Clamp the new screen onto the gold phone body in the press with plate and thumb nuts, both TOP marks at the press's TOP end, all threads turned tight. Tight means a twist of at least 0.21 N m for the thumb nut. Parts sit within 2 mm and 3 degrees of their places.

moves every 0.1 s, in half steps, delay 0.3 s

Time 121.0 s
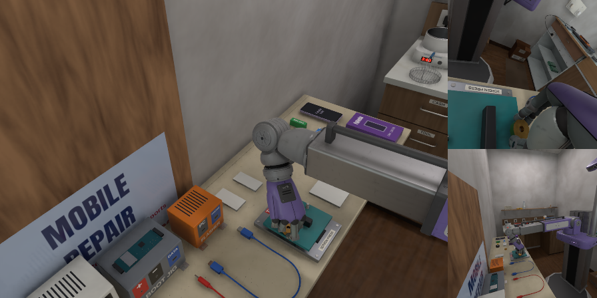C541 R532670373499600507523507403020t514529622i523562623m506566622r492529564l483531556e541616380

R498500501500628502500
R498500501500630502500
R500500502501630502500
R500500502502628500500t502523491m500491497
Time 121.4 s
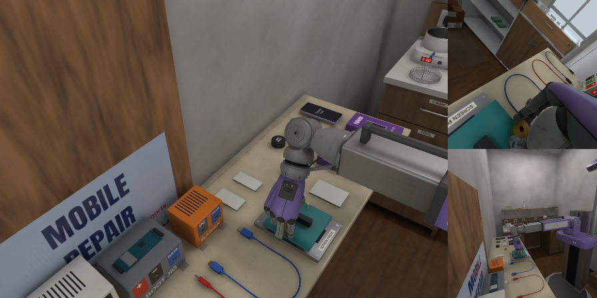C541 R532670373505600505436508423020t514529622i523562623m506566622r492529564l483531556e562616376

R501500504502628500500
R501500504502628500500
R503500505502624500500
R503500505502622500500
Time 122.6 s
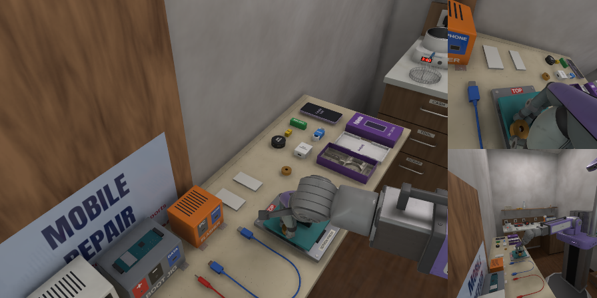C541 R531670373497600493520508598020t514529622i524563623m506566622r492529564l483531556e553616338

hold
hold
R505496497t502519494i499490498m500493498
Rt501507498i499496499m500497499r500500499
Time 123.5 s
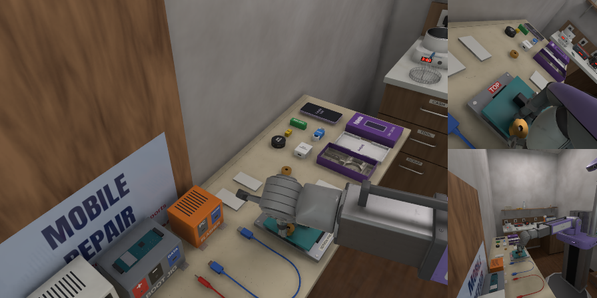C541 R531669372496600494554507584025t515529622i524567624m506570623r492529565l483531557e544615339

R510498459t500496500i498494499m500503500
R493498463i498492498m500501500
R478498472t500498500i499492498
R468500486i500492498m500498500
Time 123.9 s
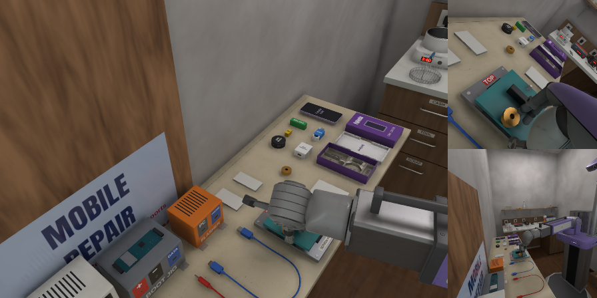C541 R534669368496600494554507584030t515526622i524573624m506569622r493529565l483531557e547615336

R463500499
R462500513
R464500522i501505501m500501500r499501506l500500506
R470500528t500501500i501506501r499501507l499500505
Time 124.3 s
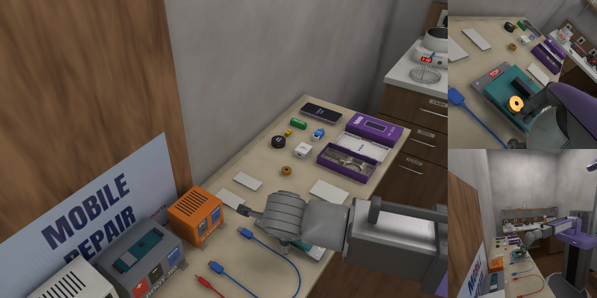C541 R529669363496600494554507584028t515524622i523564622m506569622r493529565l483531557e543615332

R478500532
R491500535i500503500m501506502r500501503l500500502
R508500535m501507503r500500503l500501505
R524500527m501509503
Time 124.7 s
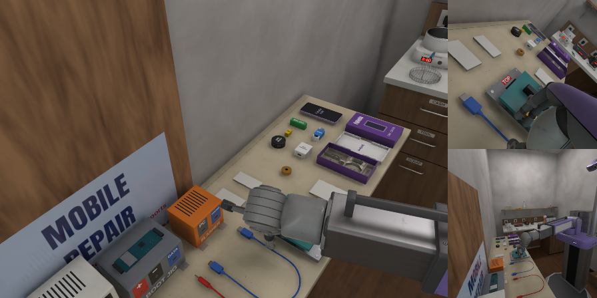C541 R522669367496600494554507584028t515524622i524569623m506564621r492530571l482531561e536615336

R535500517m500511504
R545500501m500513504
R553498486m500514504
R548500473m498505501
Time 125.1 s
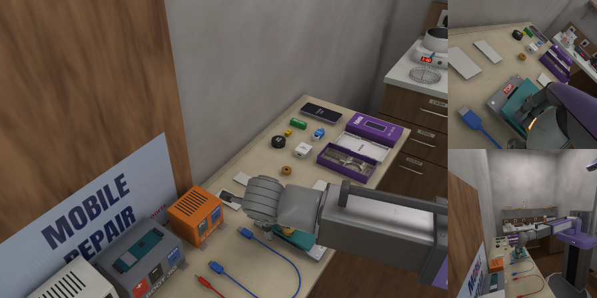C541 R524669373495600494553508584027t515525622i524570623m507563621r492530574l482531566e538615340

R536500472m498499499
R524500469i499496500m499494498
R513500464i499493500m499493498
R496500466i499491500m500494499
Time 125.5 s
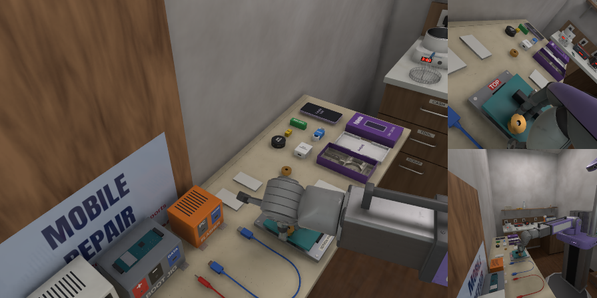C541 R532669370495600494554507584037t515525622i525575623m507577625r492530574l482532566e544615338

R482500473i499490499
R468500486i499490499
R461500501i500491499
R457500514
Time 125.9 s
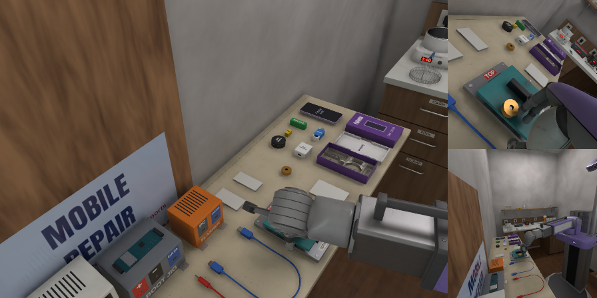C541 R533669363496600494554507584032t515525622i523574624m506570623r492530574l482532566e546615332

R462500521i501501500l500500501
R470498528i501504500r500501502l500500502
R477498533i501505501
R491500537m501506501
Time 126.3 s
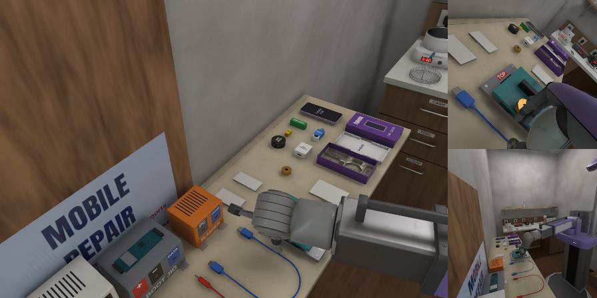C541 R525669365496600494554507584026t515525622i523565623m505567622r492530574l482532566e539616333

R507502537i500502500m501507502l500500502
R524500527m501509502
R535500515m501511503
R543500500m500512503
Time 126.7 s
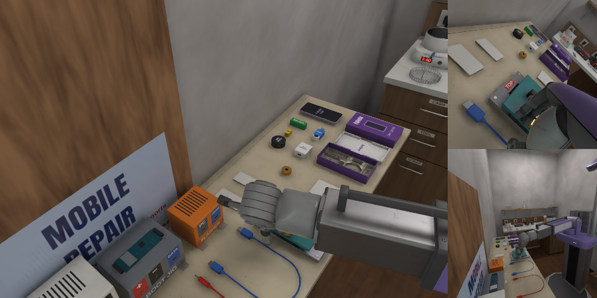C541 R522669370496600494554507584027t515525622i524570623m506564621r492531576l482531568e535615338

R550500490m500512503
R539502491m498503501
R522504503m498498500
R510504509m499494499
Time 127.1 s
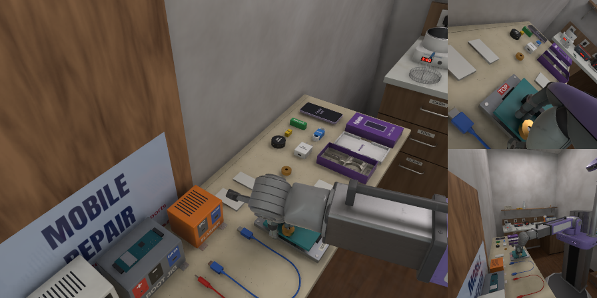C541 R527669373496600494553507584034t515525622i523570623m508576624r492531577l482531569e540615340

Rm499494499
Rm500495499
hold
Rm500499500l500501501
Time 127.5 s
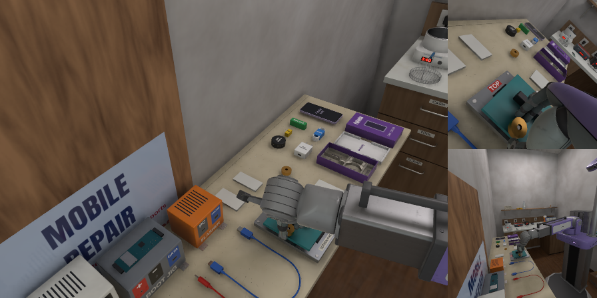C541 R531670373496600494554507584032t515525622i524571623m506573623r492531577l482531569e544616340

Rr500500501
Rm500501500l500501502
R501498502
hold
R501500502
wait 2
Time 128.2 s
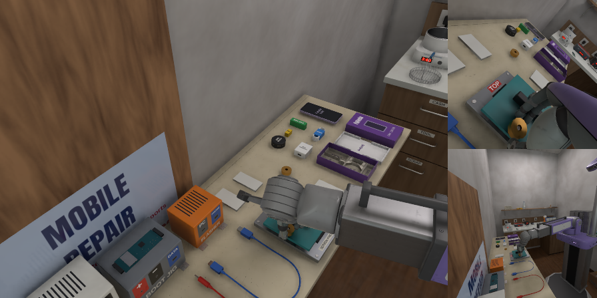C541 R531670373496600494554507584031t515525622i524570623m506570623r492531578l482532570e544616340

hold
R496496493
R494492484
R505494479500500498500
R521496474
R523498467500500500500i500496500m500497499
